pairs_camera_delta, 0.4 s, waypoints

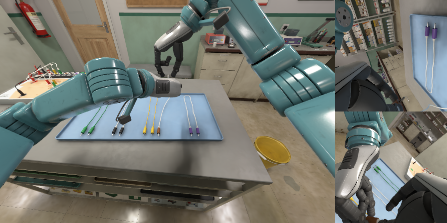R 1 -128 372, 0 71 71, -100 0 0, 10, tips 15 29 125, 15 64 126, 7 44 74. L 0 -80 397, 0 -23 97, -100 0 0, 0, tips 16 -36 124, 16 -58 125, 7 -45 62. Base. Head 0 43. Camera 389, 0 -73 -68

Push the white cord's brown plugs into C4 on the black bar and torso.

R: position x=+1 y=+19 z=+21 rotation rx=-1.5 ry=-0.5 rz=+1.6 grip=+1 thumb thumb_x=+0 thumb_y=+0 thumb_z=+0 index index_x=+0 index_y=+0 index_z=+0 middle middle_x=+0 middle_y=+0 middle_z=+0 | L: position x=+0 y=+0 z=+0 grip=+1 thumb thumb_x=+1 thumb_y=-9 thumb_z=-3 index index_x=+1 index_y=+10 index_z=-3 middle middle_x=+0 middle_y=+0 middle_z=+0 | head pan=+0.1 tilt=-0.1
